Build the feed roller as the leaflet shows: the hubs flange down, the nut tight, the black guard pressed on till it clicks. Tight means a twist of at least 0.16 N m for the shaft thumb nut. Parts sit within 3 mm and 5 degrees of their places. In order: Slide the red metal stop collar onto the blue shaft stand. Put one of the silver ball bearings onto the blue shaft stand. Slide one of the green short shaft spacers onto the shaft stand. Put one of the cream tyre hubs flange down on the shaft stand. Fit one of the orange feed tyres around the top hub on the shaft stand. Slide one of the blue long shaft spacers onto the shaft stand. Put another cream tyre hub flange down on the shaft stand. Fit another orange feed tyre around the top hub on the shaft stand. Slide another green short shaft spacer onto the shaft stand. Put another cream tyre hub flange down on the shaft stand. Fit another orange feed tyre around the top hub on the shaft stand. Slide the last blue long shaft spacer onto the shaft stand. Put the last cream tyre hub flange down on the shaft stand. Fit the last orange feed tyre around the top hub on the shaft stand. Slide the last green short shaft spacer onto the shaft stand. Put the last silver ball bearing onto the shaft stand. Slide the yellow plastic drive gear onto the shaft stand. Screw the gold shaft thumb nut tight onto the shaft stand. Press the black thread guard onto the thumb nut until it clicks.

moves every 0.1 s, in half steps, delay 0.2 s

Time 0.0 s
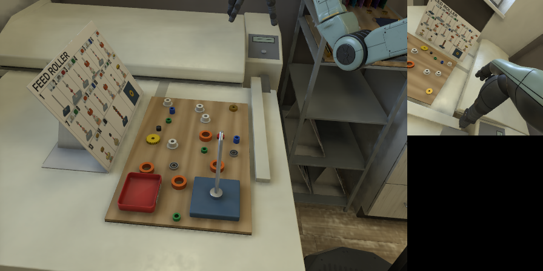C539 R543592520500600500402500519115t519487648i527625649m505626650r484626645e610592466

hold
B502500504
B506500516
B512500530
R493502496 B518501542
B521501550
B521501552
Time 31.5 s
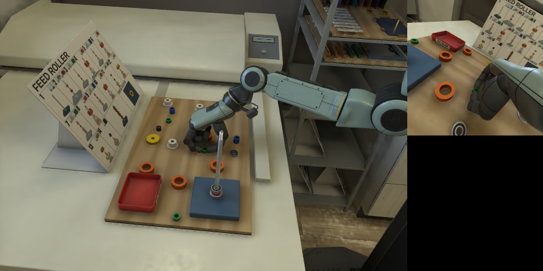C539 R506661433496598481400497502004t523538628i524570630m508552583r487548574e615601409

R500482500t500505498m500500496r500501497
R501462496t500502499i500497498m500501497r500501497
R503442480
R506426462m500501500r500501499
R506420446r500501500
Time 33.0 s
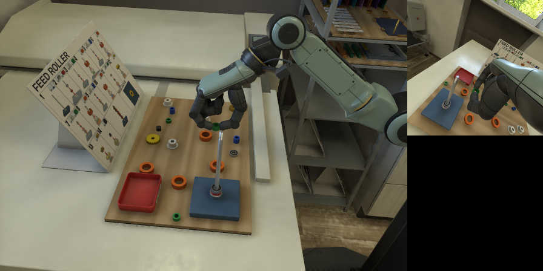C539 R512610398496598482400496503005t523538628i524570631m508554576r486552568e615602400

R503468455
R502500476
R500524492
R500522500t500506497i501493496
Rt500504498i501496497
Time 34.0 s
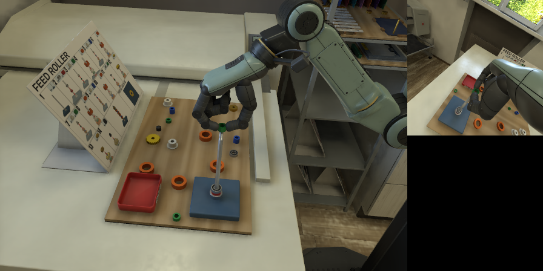C539 R513603387496598481400497502005t522538629i524570631m508553577r486551568e614601398

R500514502
R500522500
R500524500
R502526500498500500500
R502528500496500501500
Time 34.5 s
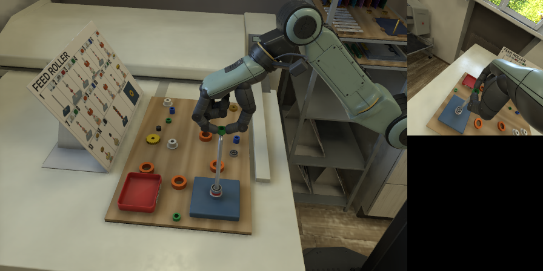C539 R513607387496598481400497502005t522538629i524570631m508554578r486551570e616602398

R500534500494500500500
R500558502492500500500
R500582502489500501500
R500596500t500504498
R502602500t501505498i501495498m500500499r500500499
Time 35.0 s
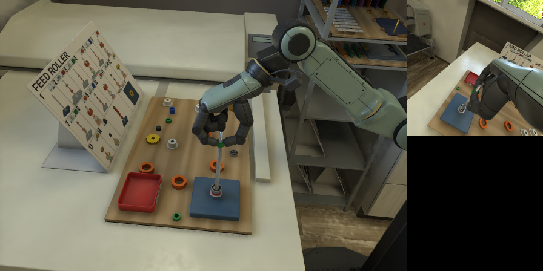C539 R513619387497597475400497502005t522538629i524570631m508554578r486551570e623603398

R502602500t501506498i501495497
R500594500i501494497m500500498r500501498
R500570500t501507497i501493496
R500542500t501508497i501492496
R500518500
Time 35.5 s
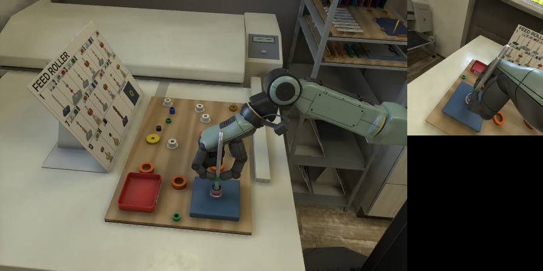C539 R513645387497596473400497502004t523538629i525570631m508554577r486552568e630604397

Rt500505498i501495497
R502500500t500503499i501496498
Rm500500501r500499501
Ri500497499
Rt500501500i500499500r500500501
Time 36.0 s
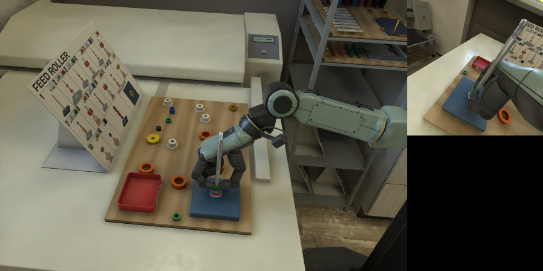C539 R513649387496596473400497502005t523538629i524570631m508554576r486552568e631604397

Rt500500499i500501500m500500499r500501499
Rt500499500m500500499
Rt500499500i500501499
Rt500498500
Rt500496500i499503500
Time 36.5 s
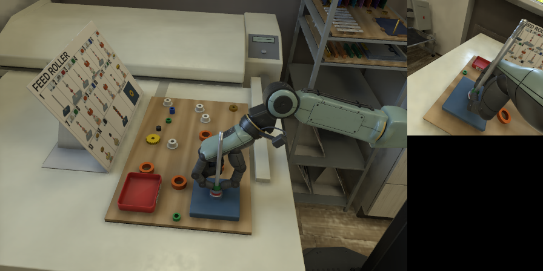C539 R513649387496596474400497502006t523537628i524571631m508554576r486552568e631604397

Rt500493501i499509500m500499504r500498504
Rt500495500m500500507r500497507
Rt500498500m500500507r500497508
R499500504t500502500m500500507r500499507
R499496518m500499506r500499505
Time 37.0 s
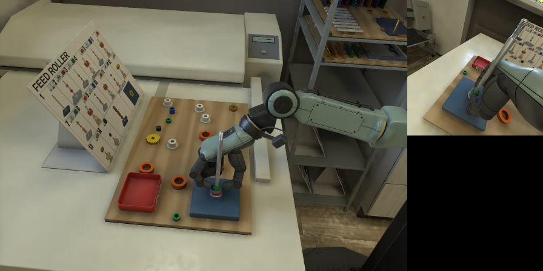C539 R514649387496596474400497502017t523530629i523580631m508553581r487549573e631604397

R500492539m499499505
R492492562r500500502
R480496579t500498500i500502500
R463500588
R452506589
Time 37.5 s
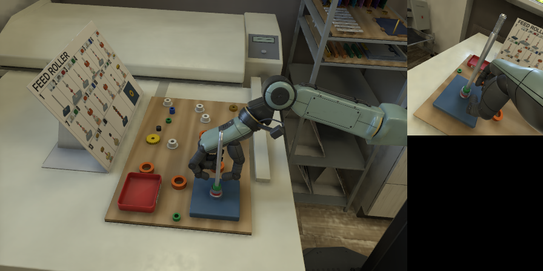C539 R512648398496596473400496502015t523532629i523581631m508552589r487548579e627604399

R450508590500500500500
R450508590
R450508590
R452508589
R456508584
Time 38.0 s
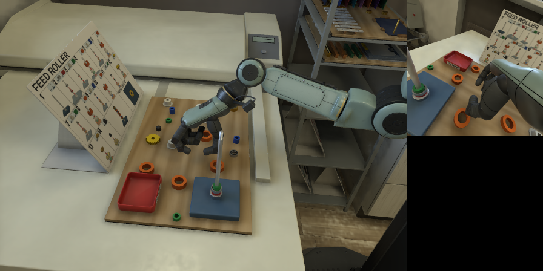C539 R497650425496596472400497502018t522530629i523582631m507552589r487549579e608599410

R458506574500502500500
R470504554
R480502536
R492500516
hold
